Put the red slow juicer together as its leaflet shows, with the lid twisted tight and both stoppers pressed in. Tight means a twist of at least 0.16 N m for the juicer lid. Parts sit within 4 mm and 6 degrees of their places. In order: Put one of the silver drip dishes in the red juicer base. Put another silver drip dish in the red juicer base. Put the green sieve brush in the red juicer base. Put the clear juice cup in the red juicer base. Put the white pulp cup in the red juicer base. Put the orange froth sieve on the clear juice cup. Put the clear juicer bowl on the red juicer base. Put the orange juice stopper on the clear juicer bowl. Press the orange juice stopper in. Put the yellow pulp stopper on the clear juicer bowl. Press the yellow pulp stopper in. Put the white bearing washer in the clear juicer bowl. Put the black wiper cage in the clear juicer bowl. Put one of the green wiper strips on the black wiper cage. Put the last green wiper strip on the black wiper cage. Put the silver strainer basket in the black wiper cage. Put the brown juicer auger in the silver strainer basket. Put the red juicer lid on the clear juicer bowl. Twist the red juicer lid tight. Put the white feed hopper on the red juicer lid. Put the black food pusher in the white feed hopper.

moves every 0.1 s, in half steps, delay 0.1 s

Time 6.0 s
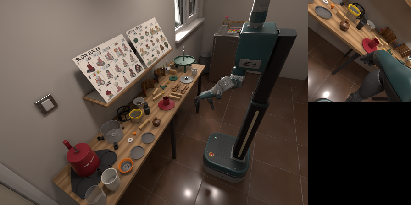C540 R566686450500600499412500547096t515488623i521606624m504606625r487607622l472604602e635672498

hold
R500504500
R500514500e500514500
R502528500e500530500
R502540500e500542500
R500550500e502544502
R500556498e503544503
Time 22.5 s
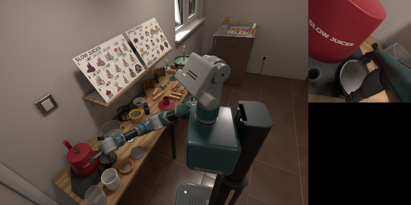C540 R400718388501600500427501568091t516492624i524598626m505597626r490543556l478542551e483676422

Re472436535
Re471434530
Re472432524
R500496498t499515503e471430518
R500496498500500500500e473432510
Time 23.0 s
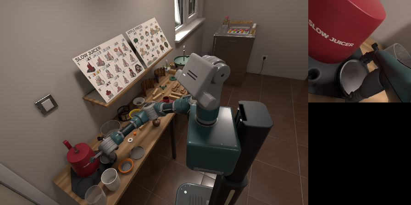C540 R400718388501600500427501568091t516492624i524598626m505597626r490543556l478542551e476659430

Re483456504
hold
hold
hold
R498500500
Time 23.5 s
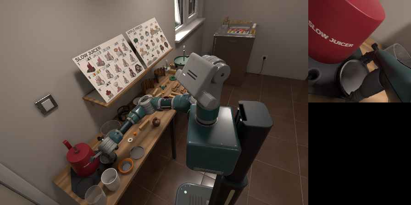C540 R400718388502600500427501569091t515491624i524598626m505597626r490543556l478542551e474654431

R496504501500500498500
R496508499
R498510498500500498500
R500510498t498515503i500492502m501492500
R500510498
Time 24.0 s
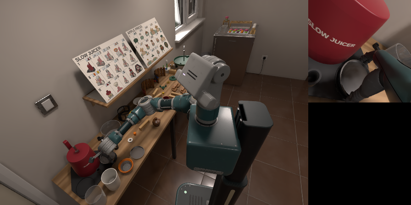C540 R399720388503600500427502569091t515491624i524598626m505597626r490543556l478542551e474654429

R502510498
R502510498
R502508498t501515503m500492500
R502498498
hold
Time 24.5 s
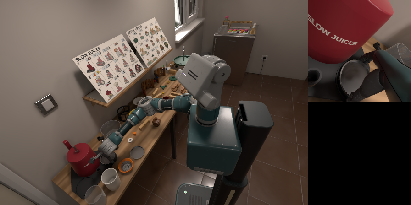C540 R399721388502600501427501569091t514491624i524598626m506597625r490543556l478542551e474655429

hold
hold
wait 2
Rt501508502i500496500m500496500
R502498498t500501500i500499500m500499500
R502496498t500499500i500501500m500501500
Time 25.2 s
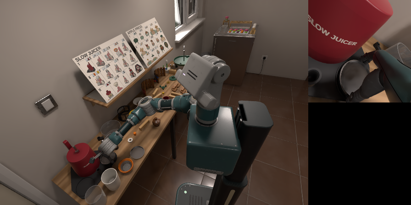C540 R399721388503600500427502569092t515491624i525598626m506598625r490543556l478542551e474655429

Rt499499500i500501501m500502500
Rt500499499i500501500m500502500
R500498498t500498499i500502499m500503500
Ri500504499m500504500
Ri499505499m500506500r500498504l500499504
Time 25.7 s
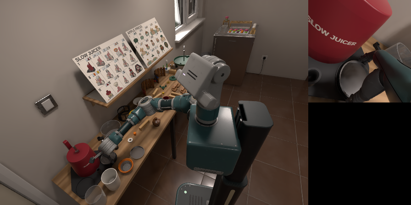C540 R399721388503600500427502569096t514488623i525600626m506601625r490543556l478542551e474655429

Ri499503499r500499504l500499503
Rr500498507l501498506
Ri500501500r500499504l500499503
Ri500504499r500500503l500500503
Rr500500502l500500502
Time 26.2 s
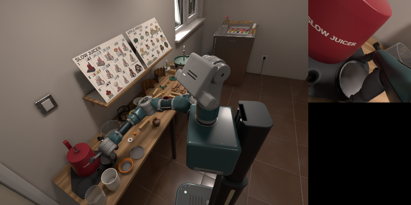C540 R399721388503600500427502569096t514488623i524603625m506606625r490541563l478540557e474655429

Rr500500502
Rr500500502
Rr500500502l501500501
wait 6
R503480497502498500500
R507464497500492500500
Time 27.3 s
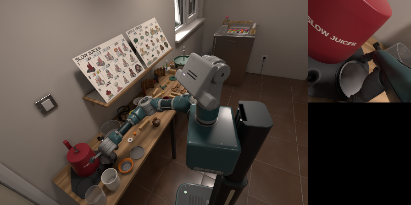C540 R399720388503600501427502568096t514488623i524605625m506606625r490541566l479539559e474655430

R528454502500476500500
R556460508500462500500
R586472511500452502500e558476587
R604484511500448502500e574478592
R616494512500448500500e584480591
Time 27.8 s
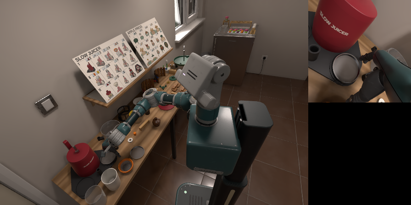C540 R414711391501600501409500541096t514488623i524605625m506606625r490541566l479539559e485649447

R618500512500448500500
R614506513498448500500
R606514511498450500500
R586520509500458500500t501500501
R565524504500464498500
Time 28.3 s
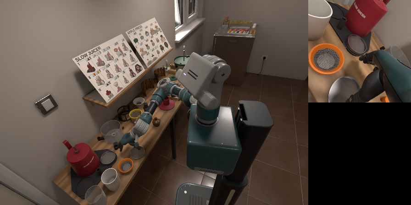C540 R442713394500600501400500499096t514487623i524605625m506606625r490541566l479539559e508646464

R536526502500472498500
R520526502498478500500e523492509
R508518500
R504506499500496500500
hold
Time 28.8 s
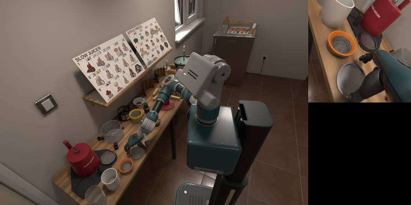C540 R447718395500600501401500483096t515488623i524605625m506606625r490541566l479539559e513645467

hold
R500514502
R499528504498500500500
R500532502
R500522498
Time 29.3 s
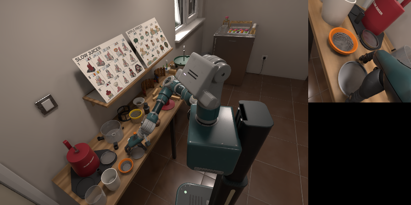C540 R447722395500600500401500483096t515488623i524605625m506606625r490541566l479539559e514647466

R502512498
hold
hold
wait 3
Rt500506502i500495501m500495500
hold
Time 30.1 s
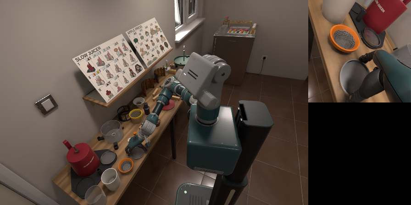C540 R447724396500600500401500483096t516489623i523603625m506605625r490541566l479539559e514648466

Rt499506501m500495500
Rt500501500i500504499m500495500
Rm500495500
Rm500495500
Rt500505502i500499500m500499500
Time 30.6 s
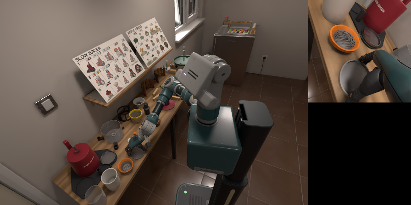C540 R447724396500600500401500483096t515489623i524604625m506598625r490541566l479539559e514648466

Rt499511503i500496501m500497500r500500498l500500499
Rt499516504i500494502m500494501r500500497l500500497
Rt500515503i500494502m500491500
Rm500490500r500500497l501500497
Rr500500497
Rr500500497l500501498
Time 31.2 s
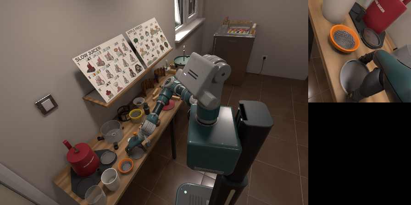C540 R447724396500600500401500483092t515493625i524601626m506599625r490541562l479540556e514648466

Rr500500497l500500498
hold
R501494496r500501497l500501498
R501484496
R499470496500498500500
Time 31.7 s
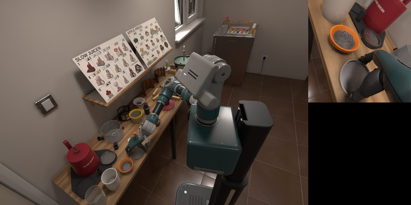C540 R447723395500600500401500483092t515493625i524601626m506599625r490541558l479541553e514647466

R495458495i499495501r499501498l500501499
R481450485
R459442470
R438438455500498500500e434476475
R422440444e416472463
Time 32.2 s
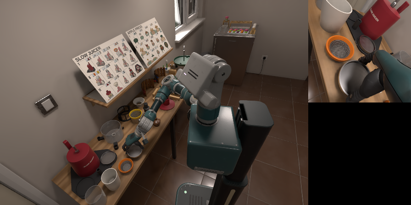C540 R441712392500600500402500482092t515492624i524599626m506598625r490542556l478542551e506643464

R412444437500498500500
R410448435500498500500
R410452435500498500500
R409456432500498500500
R408466426500498500500e422484425
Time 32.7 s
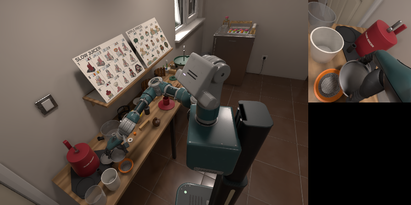C540 R418699376501600500402501480092t515492624i524599626m506597625r490542556l478542551e484638449

R409476420e425486416
R412490417502498502500
R414500417
R415518420503498503500
R417536424
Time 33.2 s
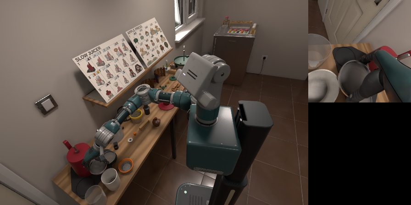C540 R395695356501600501402501478092t515492624i524599626m506597625r490542556l478542551e467637425

R422556437
R427570459501500504500e478538405
R442574483e490536426
R464568498
R483556504
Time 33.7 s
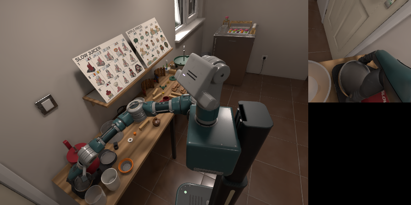C540 R377710345500600502403501478092t515492624i524599626m506597625r490542556l478542551e462645404

R495544505
R502528502
hold
R502502500500500502500
R502500500
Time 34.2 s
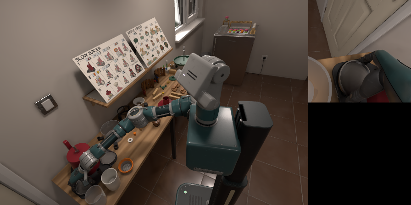C540 R375718345499600502402500478092t515492624i524599626m506597625r490542556l478542551e462649401

hold
R502500500496500499500
R497502503490500498500
R494506507486500497500
R496508507486500497500
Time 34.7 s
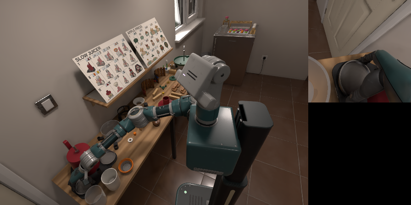C540 R375719346500600497402499478092t515492624i524599626m506597625r490542556l478542551e463651402

R499508506
R500508502496500499500
R502498498500500500500
hold
R502494500
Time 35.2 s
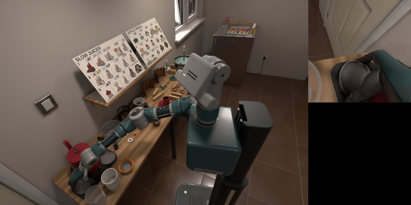C540 R374720346501600493403500478092t515492624i524599626m506597625r490542556l478542551e463651402

hold
hold
hold
R504498501498502500500
R504496501494502499500
hold
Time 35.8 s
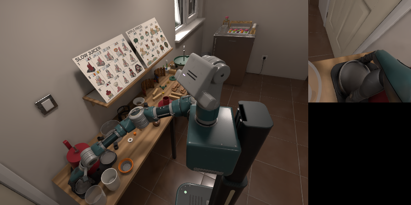C540 R374720346502600492402500478092t515492624i524599626m506597625r490542556l478542551e463652403

R503502503496500501500
R503506503
R503510503
R503512503
R502512502t501514503i498497501m501492501r500501500
